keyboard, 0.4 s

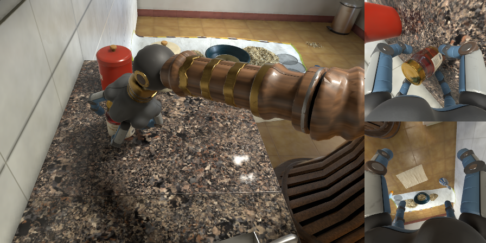R 325 289 1263, -10 100 2, -57 -7 82, 195, tips 0 -110 179, 109 0 179, 0 109 179, -109 0 179. L -132 496 556, -35 83 43, 92 39 0, 96, tips 0 58 179, 56 0 179, 0 -57 178, -56 0 178. Camera 554, 4 67 74, 100 -6 0

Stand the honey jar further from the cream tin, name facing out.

R> d1 L> a1 f7 w2 x27 thumb 0 -10 -2 index -12 0 -3 middle 0 12 -3 ring 12 0 -3
